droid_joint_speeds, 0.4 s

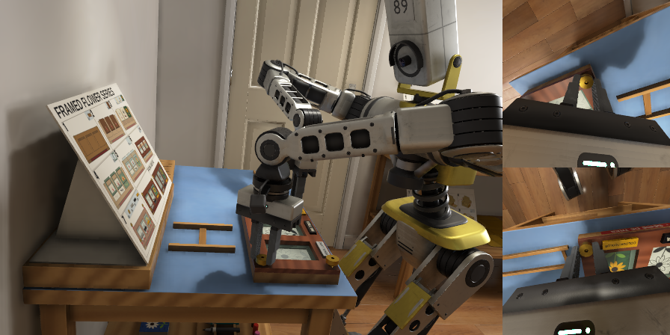R joints 110 34 -113 131 -84 71 -79, 304 -101 52, 0 0 -100, 15 99 0, 23. L joints 107 31 -119 82 -72 73 84, 515 178 52, 0 0 -100, 63 -78 0, 23. Torso joints 287. Base. Camera 783 739 403, -36 -89 -28, -93 34 10

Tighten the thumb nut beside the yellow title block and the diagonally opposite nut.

[0.08, -0.03, -0.07, 0.00, 0.04, -0.06, 1.99, 0.86, -0.11, 0.05, 0.18, 0.00, -0.13, 0.11, -1.92, 0.86, -0.002, 0.000, 0.000, 0.000]
